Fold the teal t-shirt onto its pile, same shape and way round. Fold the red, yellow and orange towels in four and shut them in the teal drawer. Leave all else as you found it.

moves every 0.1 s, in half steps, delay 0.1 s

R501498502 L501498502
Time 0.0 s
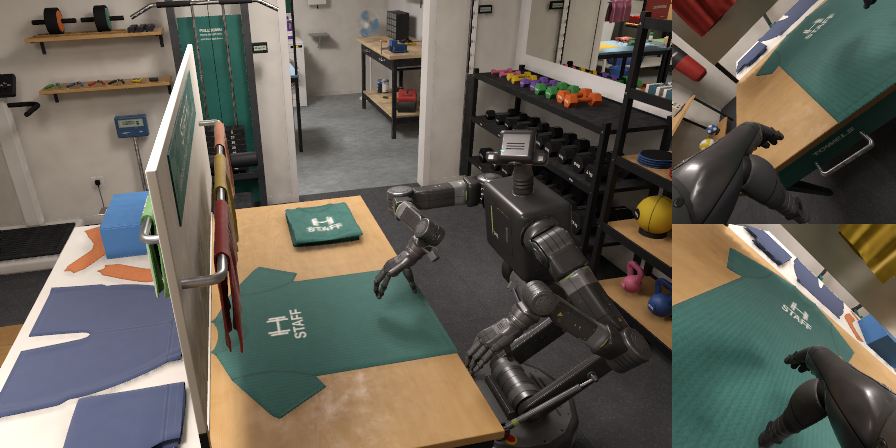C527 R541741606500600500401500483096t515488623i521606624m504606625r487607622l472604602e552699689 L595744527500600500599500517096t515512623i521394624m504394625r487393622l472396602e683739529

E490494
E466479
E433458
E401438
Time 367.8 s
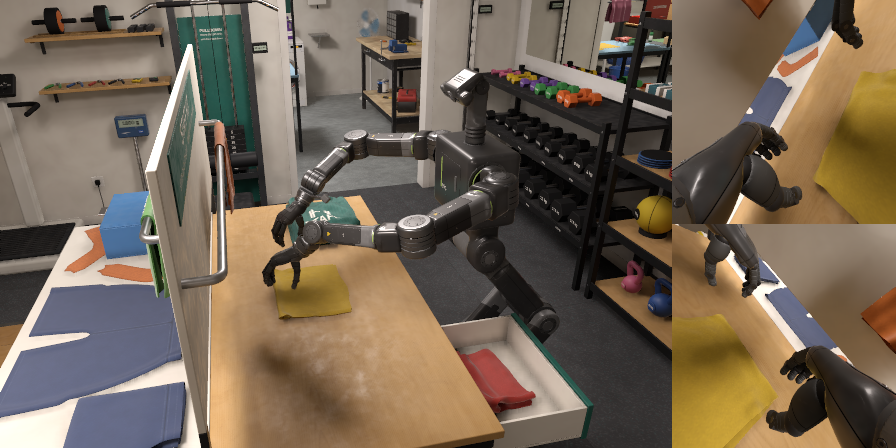C527 R453723665493600495420491440055t515512624i521582625m504582625r488582622l472584610e516664749 L452726601488599489595509469055t515488625i521418625m504418625r488418622l472416609e549667561

hold
R511498496502494500500 L504498501500504500500
R520498492502488500500 L504498501498508502500
R527498488502486500500 L504498501498512502500
R530498484502484500500 L504500501498514502500
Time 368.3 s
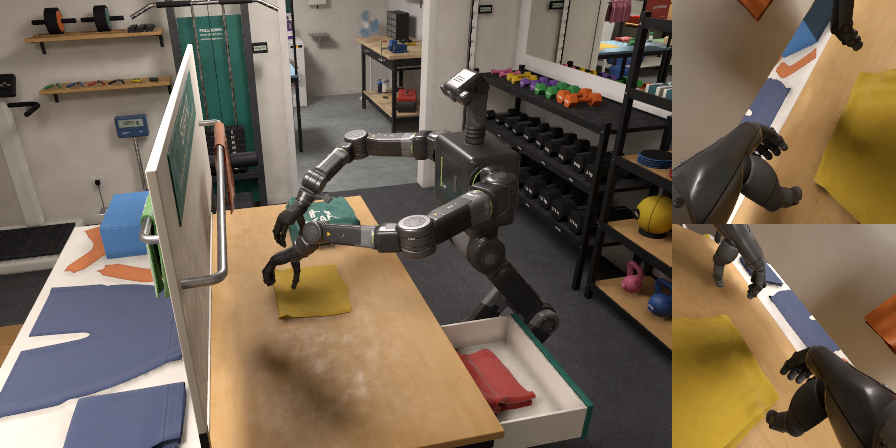C527 R455723664493600495423492437055t515512624i521582625m504582625r488582622l472584610e516664750 L452726601487599489594509466055t515488625i521418625m504418625r488418622l472416609e549667561

R533500483502482500500 L504500501496514501500
R535500481502480500500 L504500501496516501500
R538502478502478500500 L503500503496518501500
R539502474502476500500 L504502501496518501500e500498502
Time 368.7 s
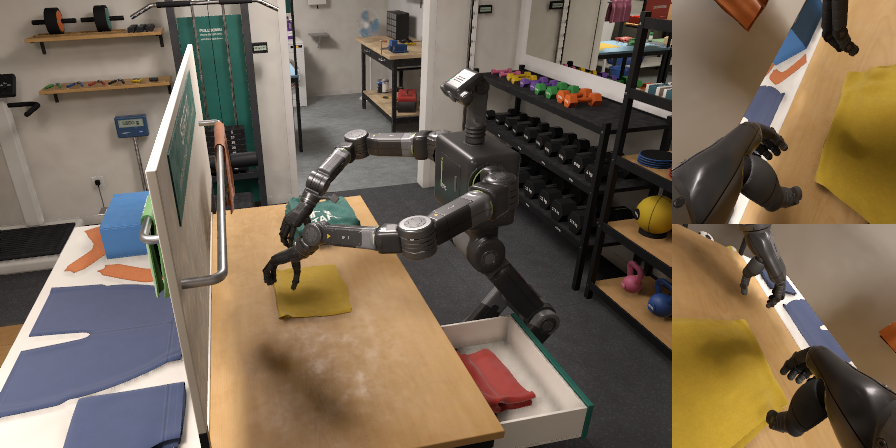C527 R461723661493600496432492427055t515512624i521582625m504582625r488582622l472584610e516664750 L452726602485598488589508456055t515488625i521418625m504418625r488418622l472416609e550667560

R541504470502474500500 L503504503495520503500
R542504468502474500500 L503504503495520503500
R545506465504472501500 L505508505495522503500
R545506463504472501500 L505506505495522503500
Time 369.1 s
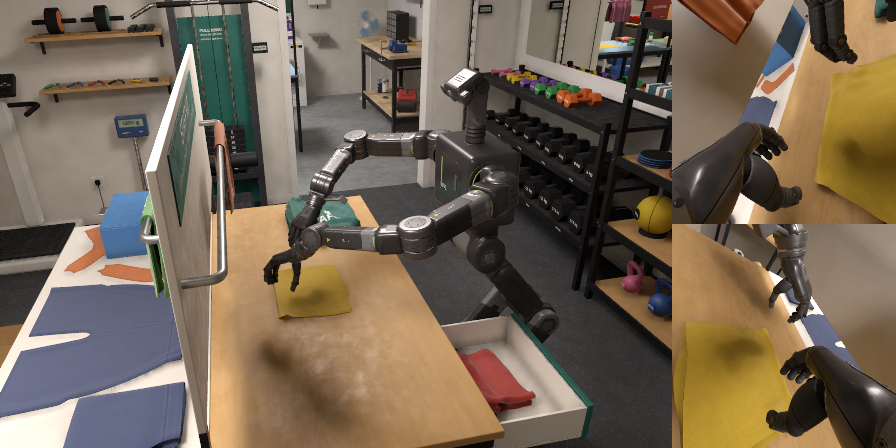C527 R469725655493600496446493416055t515512624i521582625m504582625r488582622l472584610e516664748 L453727602482597487582508444055t515488625i521418625m504418625r488418622l472416609e550668560

R545508461502472498500 L505508505493522503500
R544508458502472498500e490498473 L503508505494522501500
R542508458502472500500 L505510507494524501500
R543510454504470501500 L505510507495524503500
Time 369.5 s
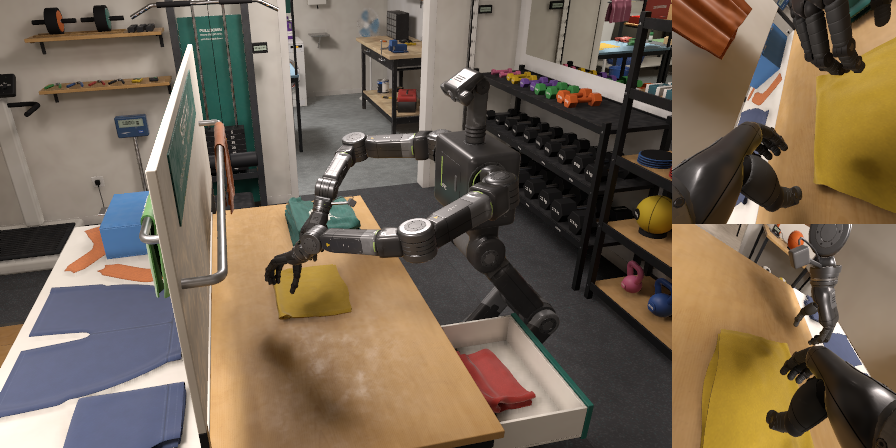C527 R478727647494600497465495406055t515512624i521582625m504582625r488582622l472584610e514665744 L453729603478597486572506431055t515488625i521418625m504418625r488418622l472416609e550670561

R544514450504472501500 L505512507495522503500
R545516446502472502500 L505516507495522503500
R547522443502472502500 L504520511497522503500
R545526442502474502500 L504524511497520503500
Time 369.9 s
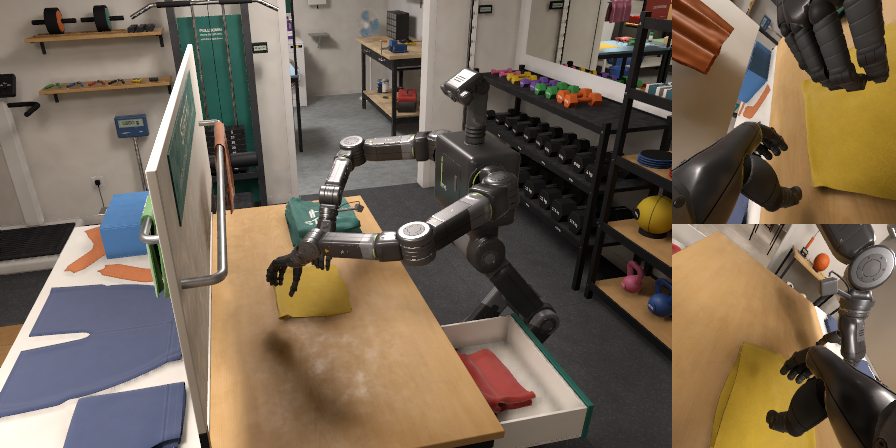C527 R487730636494600498486497401055t515512624i521582625m504582625r488582622l472584610e512667735 L453733605474596486559504419055t515488625i521418625m504418625r488418622l472416609e549674563

R541532444502476502500 L504528511497520503500
R536534447502476502500e496520442 L504528509495520503500
R530534455502478502500 L505530507495518503500
R524534464502480502500 L503530505497516503500
